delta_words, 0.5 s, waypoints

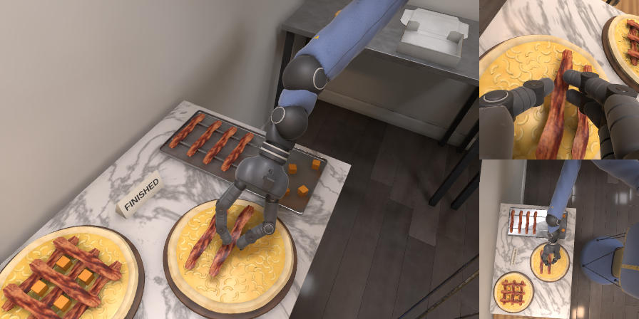R 31 626 379, -37 71 -60, -93 -26 27, 13, tips 0 -18 177, 15 14 177, -15 20 179. Base. Camera 702, 5 72 69, 100 -6 0

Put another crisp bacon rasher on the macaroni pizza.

R left 1 down 26 away 1 close 12t500504499i500500500m500493498 B500500500
